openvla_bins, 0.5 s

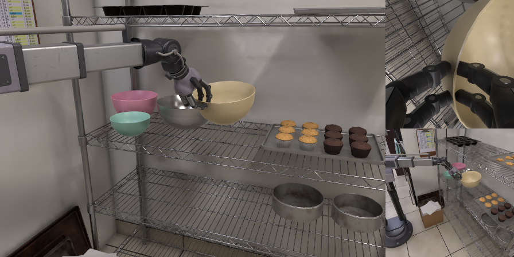R 30 -85 1127, 45 58 68, 55 -78 29, 0, tips 19 -5 146, 18 10 147, -18 13 145, -18 -1 144. Camera 448, -1 -95 -32

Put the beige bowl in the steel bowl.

80 85 180 153 117 95 0 128 128 128 128 128 128 128 128 128 128 128 128
